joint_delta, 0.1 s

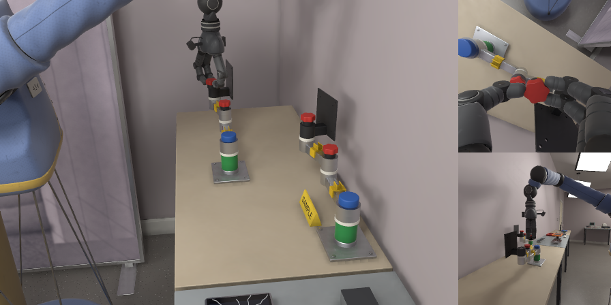R joints 123 8 -110 103 -68 29 75, 664 129 229, -2 0 -100, -34 94 1, 27, tips 0 -24 157, 15 25 159, -15 25 159. Torso joints 651. Base. Camera 447 -1354 712, 16 88 -44, 98 -19 -3

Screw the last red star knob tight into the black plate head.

R503453507442497518490485t500516492i500485493m500485494 B500500500
